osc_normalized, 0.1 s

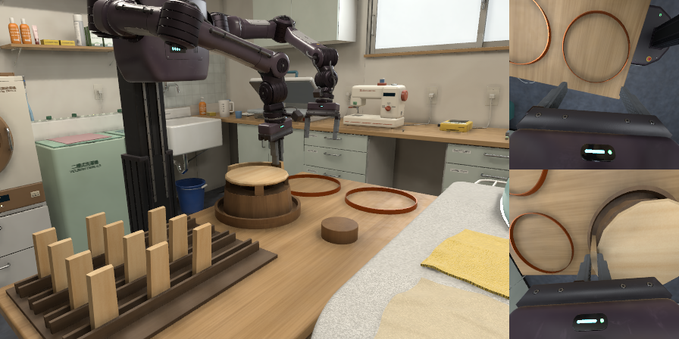R 450 56 143, 0 10 -100, -10 -99 -10, 11. L 450 357 171, 1 -21 -98, -100 -4 0, 100. Base. Camera 1020 -853 401, -57 78 -26, 81 58 -3

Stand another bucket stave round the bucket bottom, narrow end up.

[-0.001, 0.001, -0.017, 0.000, 0.000, 0.000, 1.00, 0.000, 0.002, -0.001, 0.000, 0.000, 0.000, -0.82, 0.000, 0.000, 0.000]
